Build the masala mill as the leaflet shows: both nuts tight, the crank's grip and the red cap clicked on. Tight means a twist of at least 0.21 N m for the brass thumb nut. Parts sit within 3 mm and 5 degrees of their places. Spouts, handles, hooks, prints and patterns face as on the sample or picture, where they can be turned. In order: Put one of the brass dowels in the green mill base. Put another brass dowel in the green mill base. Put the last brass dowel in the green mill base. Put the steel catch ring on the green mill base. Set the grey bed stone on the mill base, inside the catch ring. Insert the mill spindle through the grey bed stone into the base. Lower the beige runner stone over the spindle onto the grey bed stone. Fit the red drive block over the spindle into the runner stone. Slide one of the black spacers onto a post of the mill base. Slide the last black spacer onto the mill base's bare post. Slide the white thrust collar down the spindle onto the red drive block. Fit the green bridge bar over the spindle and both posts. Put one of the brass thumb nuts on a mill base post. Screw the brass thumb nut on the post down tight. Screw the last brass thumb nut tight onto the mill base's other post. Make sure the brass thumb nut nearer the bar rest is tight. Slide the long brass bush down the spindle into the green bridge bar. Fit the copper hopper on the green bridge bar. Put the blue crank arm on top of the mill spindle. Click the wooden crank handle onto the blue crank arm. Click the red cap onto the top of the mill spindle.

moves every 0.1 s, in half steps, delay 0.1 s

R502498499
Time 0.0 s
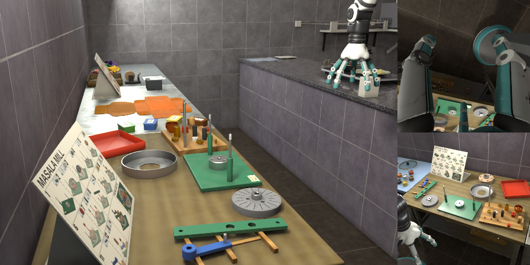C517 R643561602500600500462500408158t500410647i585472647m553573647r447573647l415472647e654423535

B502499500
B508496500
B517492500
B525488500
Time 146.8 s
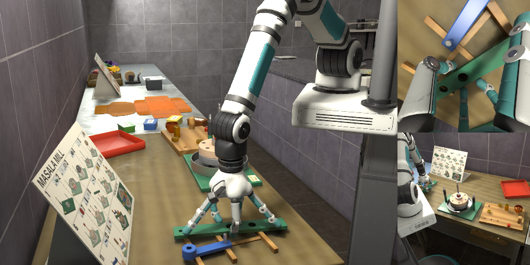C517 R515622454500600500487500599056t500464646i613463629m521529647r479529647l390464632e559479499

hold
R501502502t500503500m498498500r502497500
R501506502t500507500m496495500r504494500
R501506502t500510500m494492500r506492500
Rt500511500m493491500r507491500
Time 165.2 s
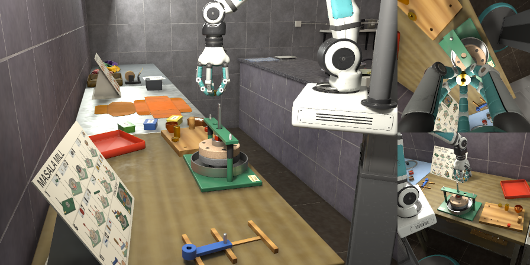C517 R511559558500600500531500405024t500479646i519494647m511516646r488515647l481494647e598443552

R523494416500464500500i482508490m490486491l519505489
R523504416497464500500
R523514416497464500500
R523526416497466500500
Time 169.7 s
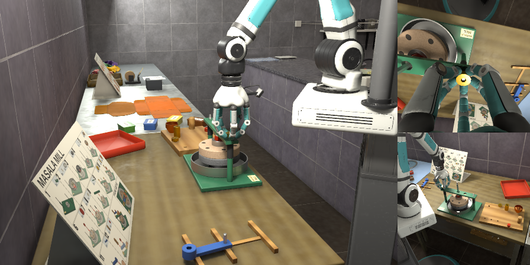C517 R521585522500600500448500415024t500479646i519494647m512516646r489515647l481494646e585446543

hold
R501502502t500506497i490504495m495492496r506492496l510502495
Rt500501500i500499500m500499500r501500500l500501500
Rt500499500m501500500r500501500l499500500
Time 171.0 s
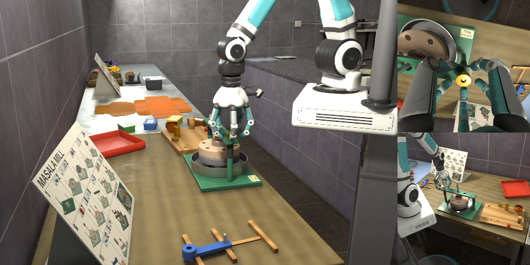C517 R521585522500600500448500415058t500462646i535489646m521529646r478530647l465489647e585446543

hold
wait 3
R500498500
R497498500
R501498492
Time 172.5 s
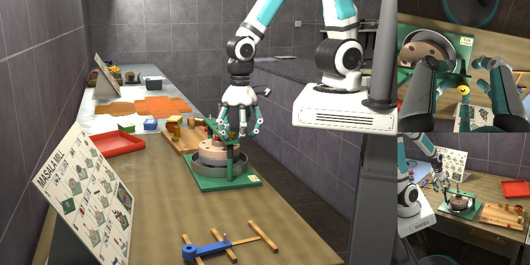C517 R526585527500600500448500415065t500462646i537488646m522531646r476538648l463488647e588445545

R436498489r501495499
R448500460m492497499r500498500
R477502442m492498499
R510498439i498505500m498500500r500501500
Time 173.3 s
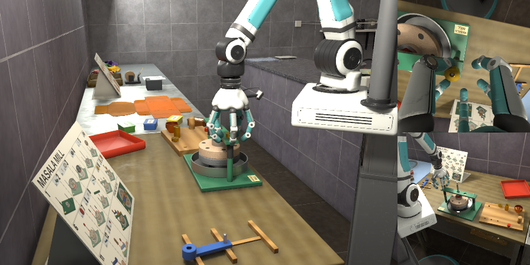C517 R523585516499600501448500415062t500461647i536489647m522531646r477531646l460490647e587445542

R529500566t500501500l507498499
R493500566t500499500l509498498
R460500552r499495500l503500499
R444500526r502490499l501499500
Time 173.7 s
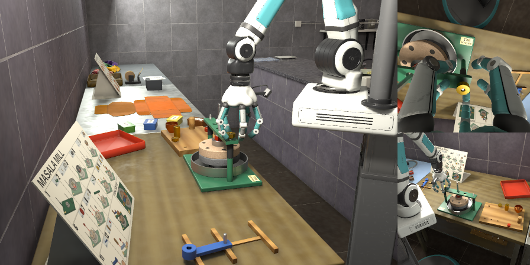C517 R525585528500600500448500415065t500462647i537489647m522531646r477538647l463488646e588445545

R436498489r500495499
R448500460m490498499r500498500
R479500440m493497499
R509498437i497505499m498499500
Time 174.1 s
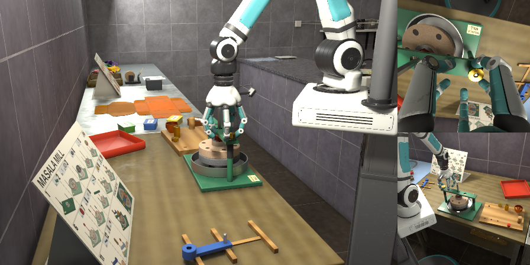C517 R515585524501600500448501415061t500461647i541481648m523532647r478531646l463488647e580447542

R542500449i494506499
R565498479i498502499m501500500
R569498510t500509498
R551498542t500504499
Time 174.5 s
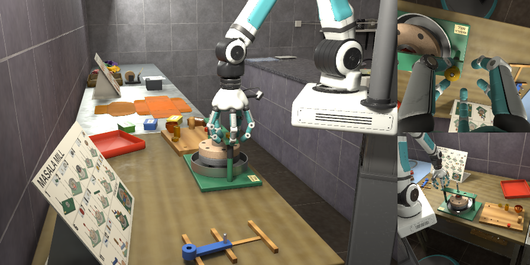C517 R523585516499600501448500415062t500460647i536488646m522531647r478531647l460490647e587445542

R528500565t500501500i501500500l507498499
R493500566t500499500l509498498
R462500552r499496499l503500499
R444502526r501491498l501499500
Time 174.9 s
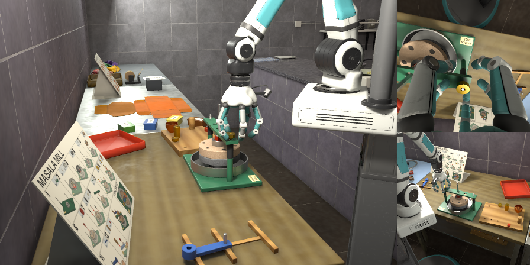C517 R525585528500600500448500415065t500462646i537489646m523531647r477538648l464488646e588445545

R436500489r500495499
R448498460m492498499r499498500
R479500440m492497499
R509498437i497505500m497499500
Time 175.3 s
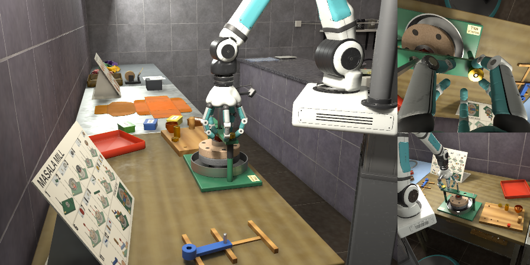C517 R515586524501600500448501415062t500461646i541481647m524531647r477531646l463488647e580447542

R542498449i494506499m499500500
R565498479i498502500
R569498510t500509499
R551498542t500504500
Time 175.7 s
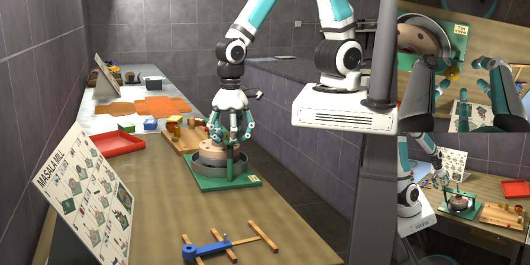C517 R523585516499600501448500415062t500460647i537489647m522531646r477531647l460490647e587445542

R528500565t500501500i500499500l507498499
R493500566t500499500l509499498
R461500554r499495499l503500499
R444502526r502490498l501499500
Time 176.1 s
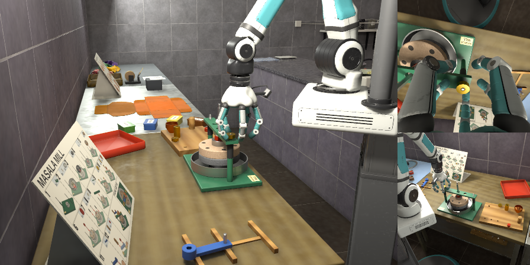C517 R525585528500600500448500415064t500462647i537488647m523531646r476537648l463488646e588445545

R437500488r501496499
R448498460m490500499r500499500l499500500
R477500442m492498499
R510498439m498499500
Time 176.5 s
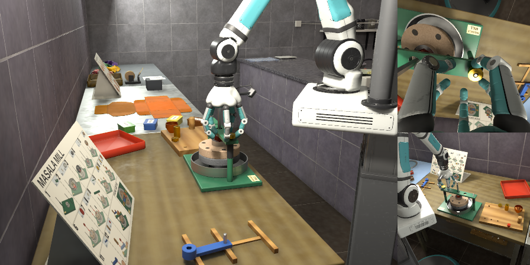C517 R515586524501600500448501415061t500461647i541481647m524532646r478531646l463488647e580447542

R542498449i494507499
R564498478i498503499
R567498508t500508498
R551498542i501500500
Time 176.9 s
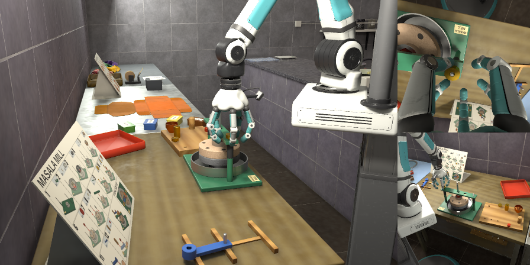C517 R523586516500600501448500415062t500460647i536488646m522531647r477531646l460490647e587445542

R529500566t500501500i500499500l507498499
R493500566l510498499
R460500552l503499500
R444502526r502490498l501499500
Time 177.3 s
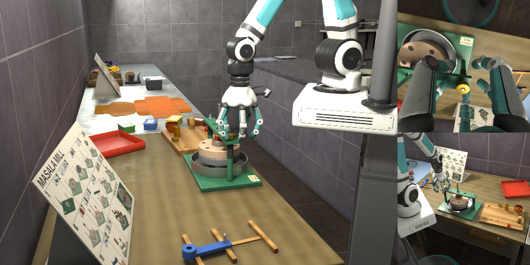C517 R525586527500600500448500415064t500462646i537488646m522531647r477538648l463488646e587445545

R437500491r501495499
R448500460m493498499r500499500
R479500440m493498499
R509496437i498504500m498500499
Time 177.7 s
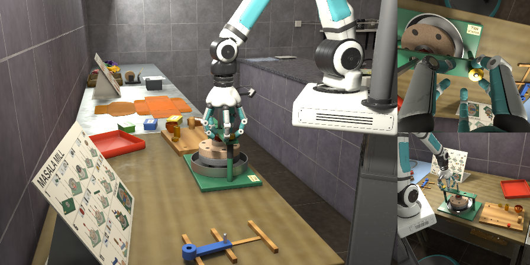C517 R515586524501600500448501415061t500462647i539479647m524531647r478531646l464488647e580448542

R540498448i495508499m498501500
R564498478i498504500
R569498510t500508498i500502500
R552498543
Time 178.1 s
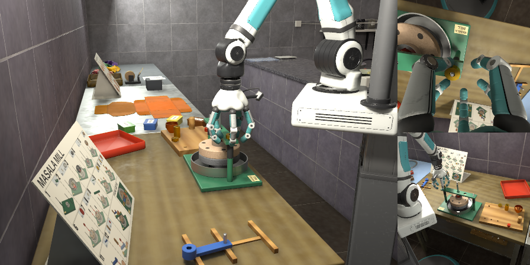C517 R523586516500600501448500415062t500460647i536488646m522532646r478531646l460490647e587445542

R529502566499502498500l506498499
R496500567t500499500l509498498
R461500551r499496499l504498499
R449500522r498489499l501498500
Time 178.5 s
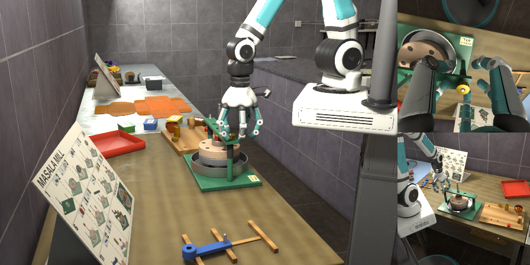C517 R525586527499600500448499415065t500462646i537488647m522532647r479540648l463490646e587445545

R455500482r499493499
R473500463r499498500
R504500466m494499499
R521498481m499499500
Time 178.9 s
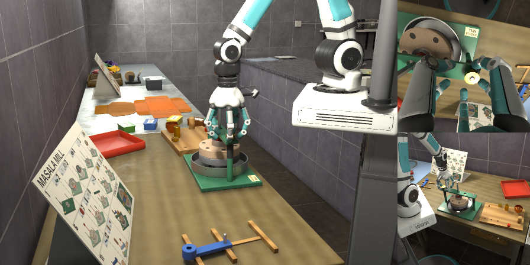C517 R518586524500600500447500415062t500461646i537488647m523532647r477531646l463488646e583446543

R519498495
R512498503
Rl504498500
hold
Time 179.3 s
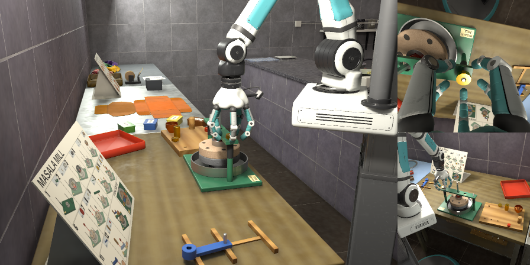C517 R521586522500600500448500415061t500461646i537488647m523531647r477531646l459491647e585446543

Rl506497499
Rl507496499
R504500502499502498500t500503500i497501500m498497500r502498500l507497499
R505500503499506498500t500506500i493502500m496494500r504495500l509499499
R505500503500508500500t500509500i490503500m494492500r506492500l512500499
R507500502500508500500t500510500i489504500m493490500r507491500l514500499
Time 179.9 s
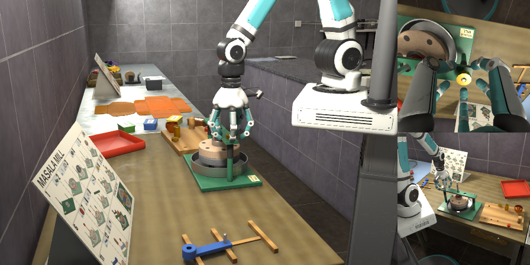C517 R521586523499600500445500416050t500467646i531490647m519527647r480527646l460492647e585446543

R508500501499512498500t500511500i489504500m493490500r507491500l515500499
R508500501499518498500t500511501i489504500m493490500r507490500l517500499
R507500502499534498500t500511500i495502500m496495499r506491500l519499498
R507500502499554498500t500504500i499500500m496495500r503495500l521498498
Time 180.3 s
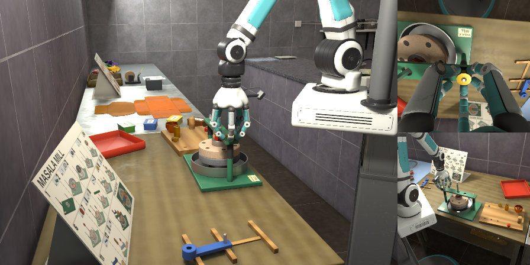C517 R521586523499600500434499425026t500478648i522492648m513517648r488517647l462499650e585446543

R507502502500574497500t500504498i495502498m497496498r502498499l515493496
R508502501500592497500t500509495i486506493m491490494r505492494l522489493
R510502500499602498500t500514492i480510489m486486489r509487490l526483490
R507500499500604500500t500515492i481512488m486484488r510485489l521495490
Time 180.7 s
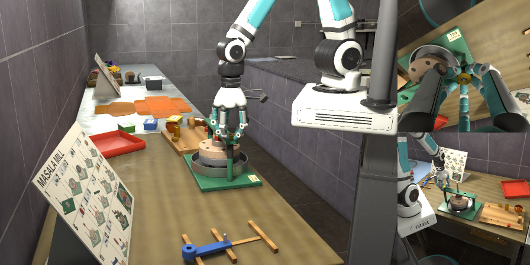C517 R521586522500600500403500478024t500480646i517490646m513515647r490518647l480493645e585446543

R504500502500604500500i486512490r509481488l511507493
R504500502499604498500i487514491m485486489r506481490l509509495
R502498503499604498500t500512494i489516492m483488489r503479490l510504495
R504498505500604500500i491517492m481490489r499476489l513499494
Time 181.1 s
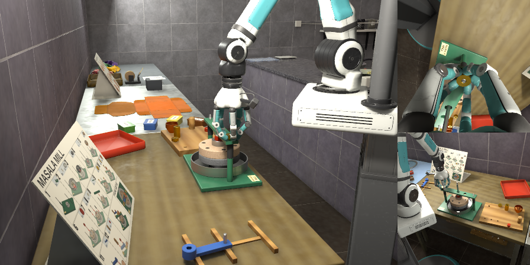C517 R521586522500600500414500551024t500481646i514489645m516511646r496521646l478501644e585446543

R504498505500604500500i492518492m479492489r497474489l514495494
R504498505499604498500i492518493m478493489r496474489l514495494
R504498505499604498500
R505498503502604499500t501511494m475495489r499475489l515493494
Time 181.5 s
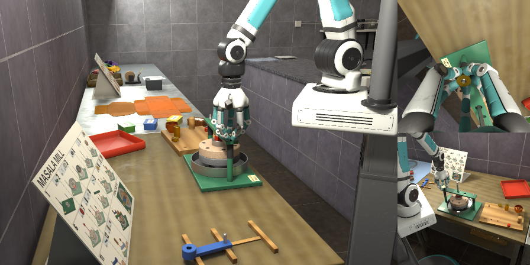C517 R520586522500600499472501596023t500481646i516494645m516508645r494520646l478501644e584446543

R508498504502604499500t501511494i492514493m476498491l517493493
R510498503500606500500
R510498500500606500500t501514493i491507494m479498492l517491494
R508498497500604500500t501515492i491501496l517489493
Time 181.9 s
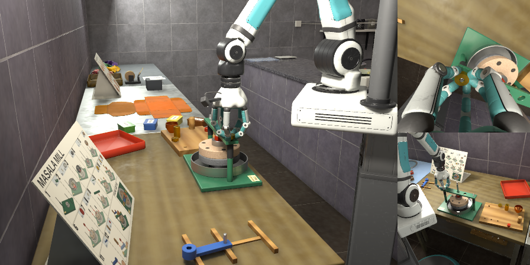C517 R521586524500600500546500589021t500477647i518504644m508514645r495516644l480503643e585446543

R503500495500588500500t501517491i491497496m487494492r496480491l514488495
R498500497500558500500t501518491i487496495m492491493r499482492l510491496
R496500501500530500500t501518491i481497492m498489495r503487493l507493498
Ri478497490m501488496r506490494l505500498
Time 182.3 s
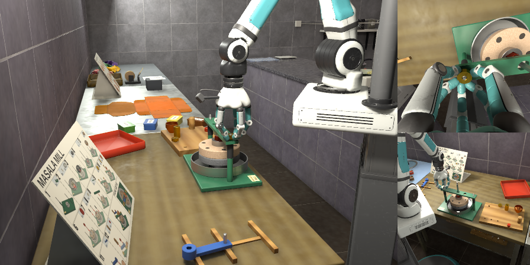C517 R522586522500600500579500561021t500478647i523501646m501517644r486506643l484494643e585446543

Ri477495490m502486495r509495496l505502498
Ri477494490m502485495r510496496l505502498
Ri476493490m503484494r511496495l505502497
Rt500509496i488500496m499493498r505498498l503501499
R495500504t500501500i500501500m499500500r500499500l500499500
Rt500499500m500501500r499500500
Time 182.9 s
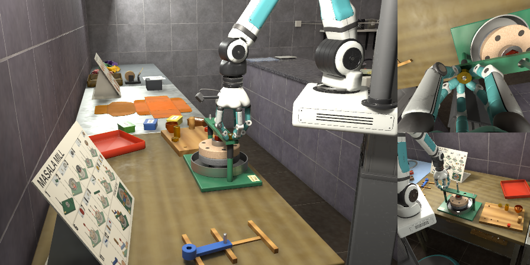C517 R522586522500600500580500559023t500477648i523500647m501518645r485508645l482496644e585446543

Ri501499500l500499500
R498500504t500499499m502500499r500500499l500499499
Rt500499499i502499500m502500500r500501499l499499499
Rt500495499i505498500m505504500r498505499l496498500
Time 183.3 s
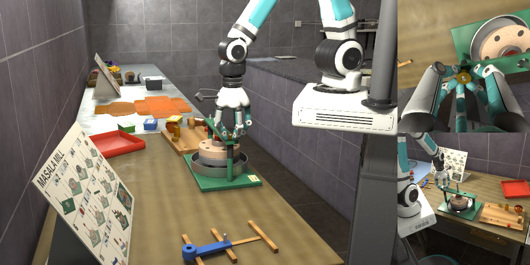C517 R522586523500600500581500559026t500475647i525500647m502519644r483509644l480495643e585446543

R498496501t500493500i506494500m512510501r495513501l489495502
R498486501t500491500i508492500m518511502r494520502l482492503
R501474502i506492500m514507502r497516502l487495502
R498456507m508502501r499508501l494498501
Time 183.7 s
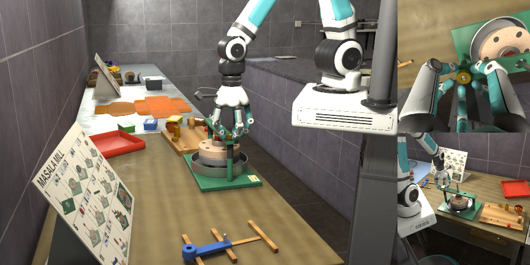C517 R521583523500600500581500559051t500466647i532492647m517529646r479526646l466489646e587445544

R486434514500496500500i501497500l500500501
R469428529500490500500l502501501
R450438547500486500500
R436452561500482500500
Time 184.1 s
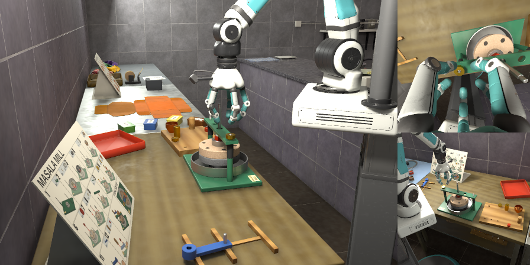C517 R515569528500600500577501564053t500465647i533490647m520528646r479528646l466489647e593444547

R430468570500478500500
R431482577500478500500
R433492580502478499500
R439500584503476500500
